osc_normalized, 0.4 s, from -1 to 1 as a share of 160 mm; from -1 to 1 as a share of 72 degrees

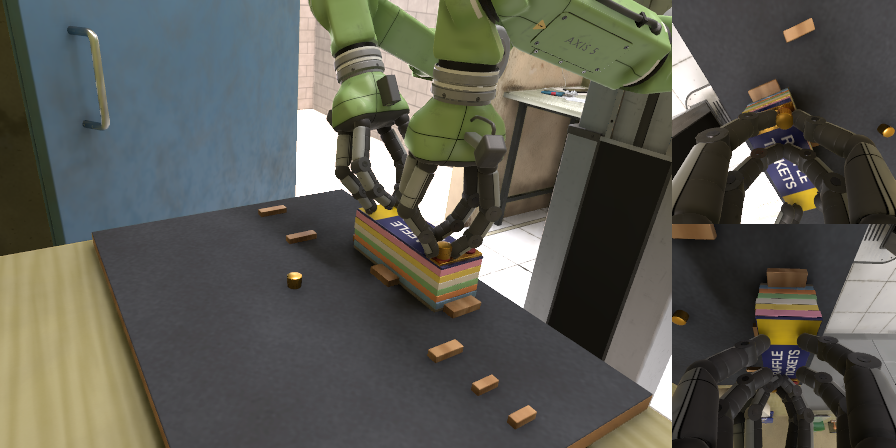R 473 10 999, -3 51 -86, -100 -6 0, 24, tips 18 -20 147, 18 20 147, -18 20 147, -18 -20 147. L 482 110 991, 0 0 -100, 91 -41 0, 9, tips 19 13 145, 18 -12 145, -18 -5 146, -18 5 146. Base. Camera 838 465 1235, -48 -76 -43, -86 51 6

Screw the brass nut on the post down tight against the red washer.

[0.000, 0.000, 0.000, 0.000, 0.000, 0.000, 0.53, 0.000, 0.000, 0.000, 0.000, 0.000, 0.000, 0.000, 0.000, 0.000, 0.000, 0.000, 0.000, 0.000, 0.000, 0.000, 0.000, 0.000, 0.000, 0.76, 0.005, 0.097, 0.029, 0.000, -0.140, 0.050, 0.000, -0.138, 0.057, 0.000, 0.139, 0.064, 0.000, 0.000, 0.000]
